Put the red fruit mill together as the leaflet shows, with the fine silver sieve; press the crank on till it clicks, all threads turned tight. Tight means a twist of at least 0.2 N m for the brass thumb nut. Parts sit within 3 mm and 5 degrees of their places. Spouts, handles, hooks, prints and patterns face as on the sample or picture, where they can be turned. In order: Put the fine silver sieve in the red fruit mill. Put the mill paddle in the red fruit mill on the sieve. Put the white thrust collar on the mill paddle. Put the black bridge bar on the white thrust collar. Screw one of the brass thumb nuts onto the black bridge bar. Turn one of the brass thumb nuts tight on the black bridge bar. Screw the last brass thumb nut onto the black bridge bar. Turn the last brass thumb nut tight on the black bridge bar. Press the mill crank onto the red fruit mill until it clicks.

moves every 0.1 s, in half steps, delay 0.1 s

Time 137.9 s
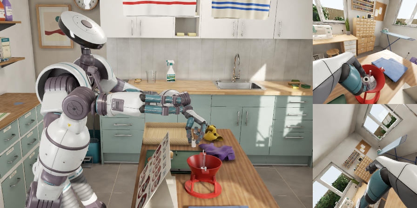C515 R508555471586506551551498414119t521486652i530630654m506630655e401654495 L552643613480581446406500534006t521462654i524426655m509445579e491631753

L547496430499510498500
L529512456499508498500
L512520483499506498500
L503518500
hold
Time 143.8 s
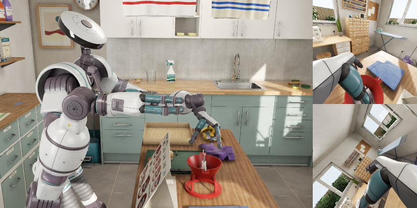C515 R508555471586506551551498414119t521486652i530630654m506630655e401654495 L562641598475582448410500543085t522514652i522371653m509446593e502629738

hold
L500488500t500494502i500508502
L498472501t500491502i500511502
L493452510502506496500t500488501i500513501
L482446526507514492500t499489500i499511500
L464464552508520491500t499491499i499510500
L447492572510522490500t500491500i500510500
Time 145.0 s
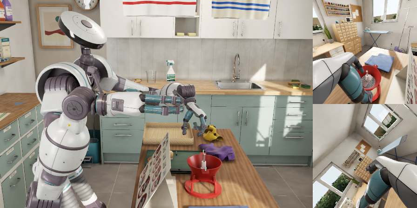C515 R508555471586506551551498414119t521486652i530630654m506630655e401654495 L547637620476590463424506564040t522485650i523404643m509446593e492622758

L462584549509528486500t501495490i501504497
L470596537506528485500t500495494i500503499
L476600528506528485500t500496498i500503500
L483604520505528484500t500497499
L487604512505528484500t500498500i500501500e481522502
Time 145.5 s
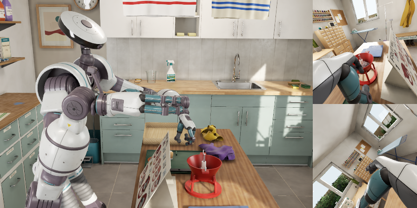C515 R508555471586506551551498414119t521486652i530630654m506630655e401654495 L538660633482595475443511581026t524475633i525411635m509446593e481624769

L492608506504526485500t500498500e486524495
L496604501502524483500t500498499i500502499m500500499
L496596501501522484500t500499500i500500501m500501500
L496586501502522486500i500500501m500500501
L498562501500518487500i500499500m500500501
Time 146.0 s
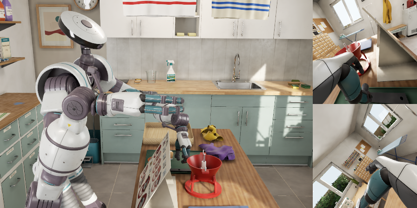C515 R508555471586506551551498414119t521486652i530630654m506630655e401654495 L536686635491598481465515592022t524472633i525413635m509446592e476631768

L499540498500514490500
L500518500
hold
L500500500500500500500
L498500501
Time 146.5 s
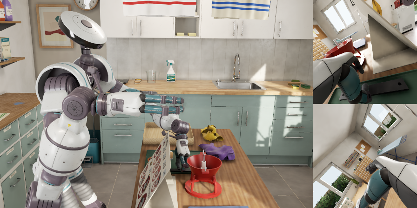C515 R508555471586506551551498414119t521486652i530630654m506630655e401654495 L536696635496598482476517596023t524472633i525412635m509446593e476634766

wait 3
L502502499
L506504498
L506508498
L506510498
L503510498
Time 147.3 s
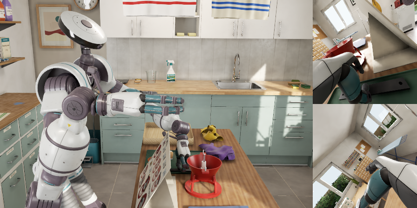C515 R508555471586506551551498414119t521486652i530630654m506630655e401654495 L537697635495598482475516596023t524472633i525412635m509446593e476635765

L502510499
L500512500
L500512500
L500498500
Lt500501501
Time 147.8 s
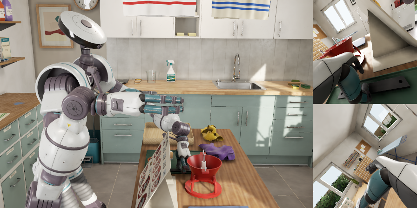C515 R508555471586506551551498414119t521486652i530630654m506630655e401654495 L537699634496598482475516596022t524471632i525412635m509446593e476636765

hold
hold
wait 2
L500504500
L500506500
L501506504
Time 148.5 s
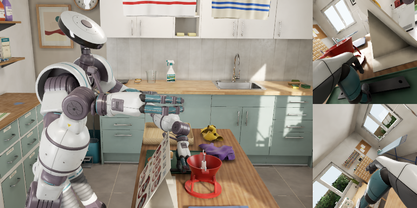C515 R508555471586506551551498414119t521486652i530630654m506630655e401654495 L537699634496598482475517596023t524472633i525412635m509446593e476636765

L500506510
L501504522
L501504532
L500504540
L500504540t500503501
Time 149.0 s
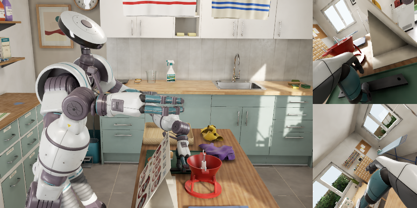C515 R508555471586506551551498414119t521486652i530630654m506630655e401654495 L537699639496598482475516596021t524470633i525412635m509446593e474634767

L501504532
L501504522t499504501
L498504511
hold
L500504503
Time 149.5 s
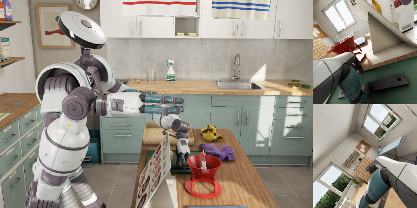C515 R508555471586506551551498414119t521486652i530630654m506630655e401654495 L537699645496598482475516595022t524472633i525412635m509446593e471632771

hold
Lt500503502
Lt500502502
L498502501
L498494504
L497482510501504502500
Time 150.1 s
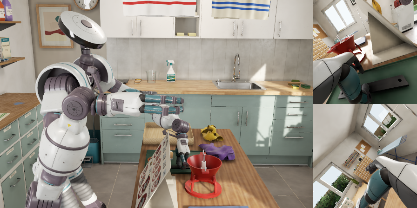C515 R508555471586506551551498414119t521486652i530630654m506630655e401654495 L537699645496598482475516596023t524472634i525412635m509446593e471632771

L493474528508518501500
L490478540517534502500t500499499
L493500530521538502500t500498499
L497518510520534503500
L500520500512520503500
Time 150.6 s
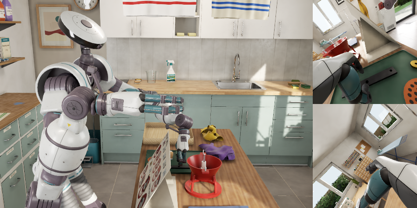C515 R508555471586506551551498414119t521486652i530630654m506630655e401654495 L535696652492600495496505600023t524473634i525412635m509446593e475628771

L503506498506508501500
L500502500
hold
hold
L500500500
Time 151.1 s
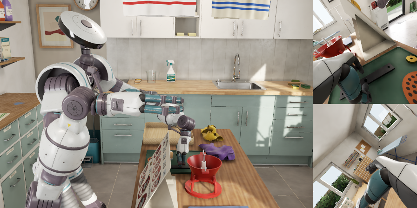C515 R508555471586506551551498414119t521486652i530630654m506630655e401654495 L535697652492600499502501600023t524472634i525412635m509446593e478629768

L500502500
L500506500501498502500
L500510500
L500512500500498500500
L500510500500498500500
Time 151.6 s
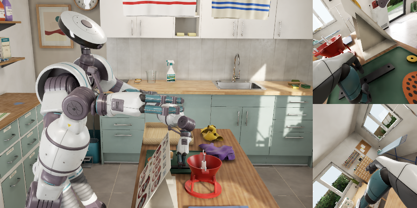C515 R508555471586506551551498414119t521486652i530630654m506630655e401654495 L536699652491600499501501600023t524472634i525412635m509446593e478629767

L500510500
L500510500500498500500e503498500
L500512500
L500510500
L500508500
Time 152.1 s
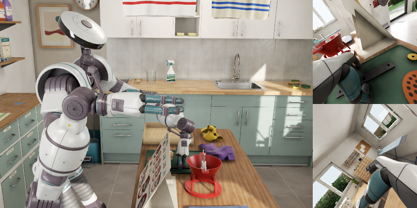C515 R508555471586506551551498414119t521486652i530630654m506630655e401654495 L536702652491600499500501600023t524472634i525412635m509446593e478629767

L500508500
L500500500
hold
hold
hold
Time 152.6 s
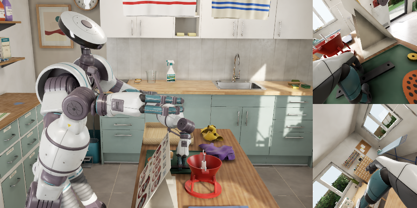C515 R508555471586506551551498414119t521486652i530630654m506630655e401654495 L536702652491600499500501600023t524472633i525412635m509446593e478630767

hold
L500500500
L500500500500502500500t500497500i500503501
L500500500500504500500t500496500i500504501
L502500499500502500500t500496500i500505500
L500502500500494500500t500497500i501505500
L500502500i501505500
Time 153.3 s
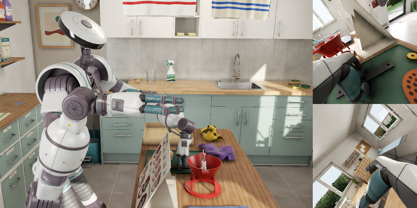C515 R508555471586506551551498414119t521486652i530630654m506630655e401654495 L536702652491600499501501600017t524468633i525416635m509446593e478630767

L500502500500500500500t500498500i501505500
Lt500498500i500505500
Lt500501500i500501500
Lt501496498i501505498m500500498
Lt501489495i502511494m500501496
Lt502484493i503515492
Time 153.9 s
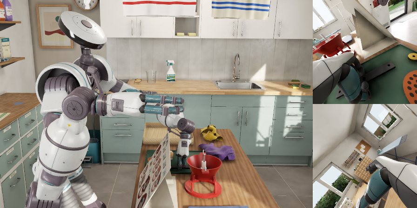C515 R508555471586506551551498414119t521486652i530630654m506630655e401654495 L536702652491600499500501600012t524466633i526421635m509446593e478630767

L500496500t501485494m500500496
L500488500t501483494i503516493m500500496
L501468502m500500496
L500448500m500500496
L500428500
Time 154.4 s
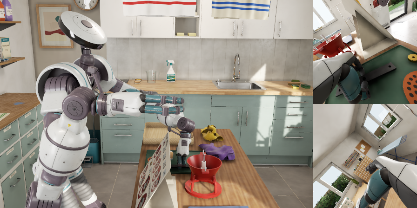C515 R508555471586506551551498414119t521486652i530630654m506630655e401654495 L536699652491600499500501600010t524465633i527422636m509446586e478629768

L500416500t502483492i502517491m500500496
L500408497e514464512
L502406493m500500497e518464507
L506408488500508500500m500499498e526468495
L508410481498520501500
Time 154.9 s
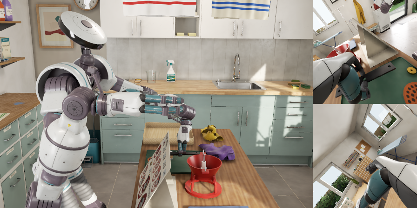C515 R508555471586506551551498414119t521486652i530630654m506630655e401655495 L536678651491600499500501600010t524465634i526422636m509446581e481621771

L514414472498536501500m500498498
L518418461500548500500
L523426448501558502500
L528438437501562502500
L533448428501566502500e593482378
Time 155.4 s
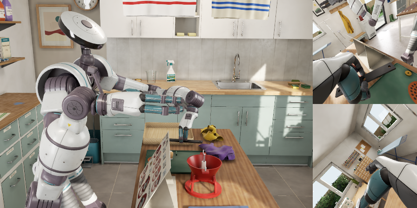C515 R508555471586506551551498414119t521486652i530630654m506630655e401654495 L539657644492600501532501595011t524465634i526422636m509444578e495617759

L536460421500568500500e589478366
L536472415500570500500e581476354
L537486412502570499500e571476347
L539492411502570499500e564466345
L536496411502570499500e559438351
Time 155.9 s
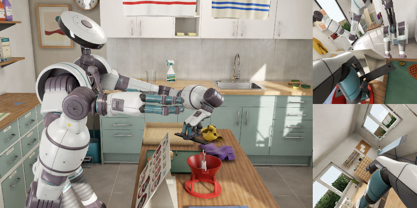C515 R508555471586506551551498414119t521486652i530630654m506630655e401654495 L548647624494600505580501561011t524465634i526422636m509444578e516612725

L536498411502566499500e551410357
L539500411500562497500e539396356
L533510418500558497500e526406361
L529518428500552497500e511424372
L520526450500538497500e502454406
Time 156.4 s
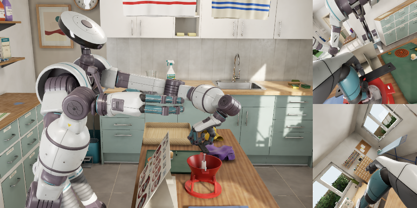C515 R508555471586506551551498414119t521486652i530630654m506630655e401654495 L558647603498600508600501508011t524465634i526422636m509444578e527592688

L512524476500520497500e497484452
L503522498e499502488
L501510504499500498500
hold
L499500498
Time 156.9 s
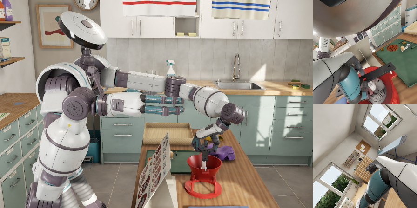C515 R508555471586506551551498414119t521486652i530630654m506630655e401655495 L561653597501600508600500490011t524465634i526422636m509444578e528587675

hold
hold
hold
L500500500503498498500
L500502500506496498500
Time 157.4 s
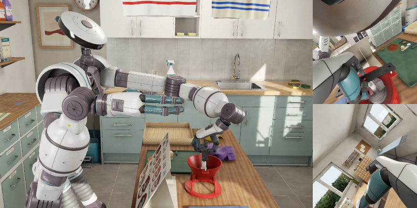C515 R508555471586506551551498414119t521486652i530630654m506630655e401654495 L561653596501600508600500490011t524465634i526422636m509444578e528587676

L499504498509496498500
L499506498509496498500
L500508500
L501508502502498499500
L500510503
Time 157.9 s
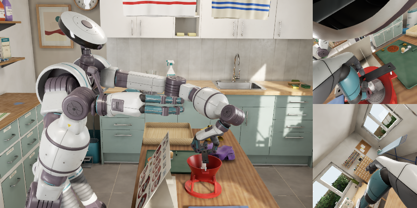C515 R508555471586506551551498414119t521486652i530630654m506630655e401654495 L561654596502599514600499493011t524465634i526422636m509444578e527587673

L498510501
L500510500
L500510497
L499510498
L500510500
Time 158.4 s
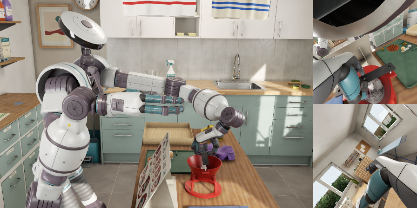C515 R508555471586506551551498414119t521486652i530630654m506630655e401654495 L561657596502599514600499494011t524465634i526422636m509444578e527588673

hold
L500502500
hold
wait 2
L500500500
L500502500499500498500
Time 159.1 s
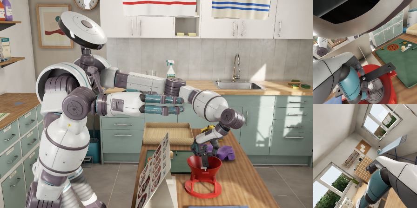C515 R508555471586506551551498414119t521486652i530630654m506630655e401654495 L561658596502599514600499494011t524465634i526422636m509444578e527589673

L500508500
L500510500
L500510500
L502510499
L500510500
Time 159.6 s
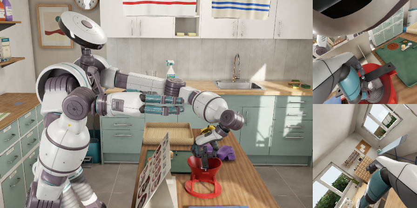C515 R508555471586506551551498414119t521486652i530630654m506630655e401655495 L561660596503599513600498494011t524465634i526422636m509444578e527590673

L500510500
L500510500e499498496
L500510500
L500510500
L500512500
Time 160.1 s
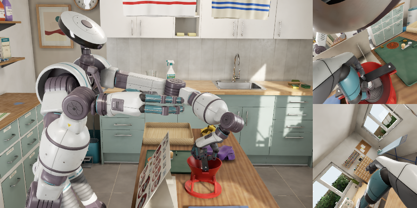C515 R508555471586506551551498414119t521486652i530630654m506630655e401654495 L561663596503599513600498494011t524465634i526422636m509444578e527591672

L500512500
hold
hold
hold
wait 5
L500498500t502489496i502511495
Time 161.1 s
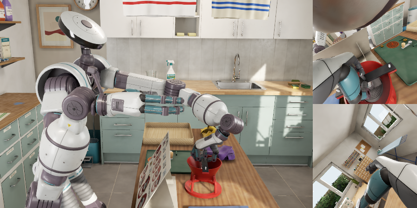C515 R508555471586506551551498414119t521486652i530630654m506630655e401654495 L561665596503599513600498494011t524465634i526422636m509444578e526592672

Lt500497499i500503499
L500496500t500501500i500499500
L500494500
L500484500t500501500i500499500
L500472500t500502500i500499500
L500448500t500504500i499495500m500501505
L501432502t500507501i499492500m500500507e506462505
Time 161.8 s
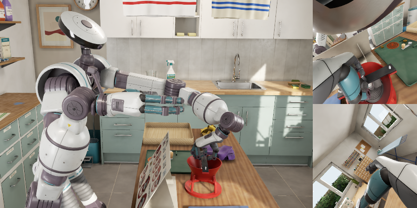C515 R508555471586506551551498414119t521486652i530630654m506630655e401654495 L561662596503599513600498494013t524466634i526421636m509444578e527591673

L501430502t500506500i499492499m500500507e508448504
L500446500t500503499m500500507e506446501
L500472500m500501506e503468498
Lm500501506e502486499
hold
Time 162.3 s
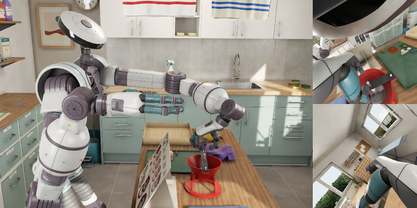C515 R508555471586506551551498414119t521486652i530630654m506630655e401654495 L561647596503599513600497494024t524473633i525412635m509445589e528580674

L500502500
hold
Lt501502504i500495507m500500505
Lt501512516i501482517m499494527
Lt502527520i503469518m498467552
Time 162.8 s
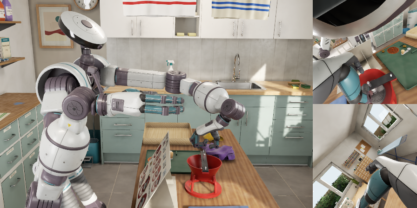C515 R508555471586506551551498414119t521486652i530630654m506630655e401654495 L561647596503599513600498494024t524473633i525411635m509446593e528580674

Lt498532514i508470511m498437553
Lt498527504i507479502m500442533
Lt497514499i506491499m503461508
Lt498507498m503479500
hold
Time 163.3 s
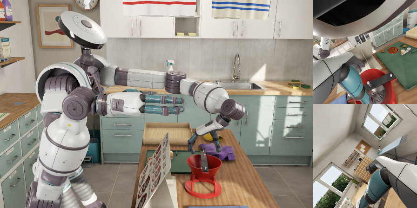C515 R508555471586506551551498414119t521486652i530630654m506630655e401654495 L561647596503599513600498494114t523511653i533371654m507382656e528580674

hold
hold
hold
L501488504t500493502i500501500m500501500
L501480514t500489502i500504501m500504500
L504484542500492500500t500487501i500507500m500508500
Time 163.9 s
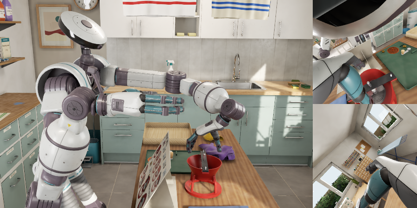C515 R508555471586506551551498414119t521486652i530630654m506630655e401654495 L561647597503599513600498494119t521512652i534373655m509370655e528580674

L504502572500480500500t500488500i500507499m500510500
L507516600498470501500t500490500m500511500e501508619
L508524611496464501500t500490500i500505499m500511500e495510634
L508528614496458501500t500489500i500507500m500511500e486516638
L507532612496456501500t500489500i500510500m500511500e477520637
